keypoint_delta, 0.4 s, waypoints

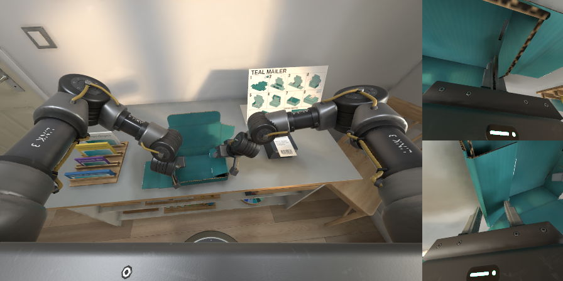R 42 600 378, -36 86 36, -92 -28 -26, 50. L -167 632 352, -7 87 49, -99 0 -14, 2. Base. Head 0 53. Camera 664, 0 79 61, 100 0 0

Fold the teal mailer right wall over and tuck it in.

R461523490567484524567521541 L499506504506503495497503493 B500500500
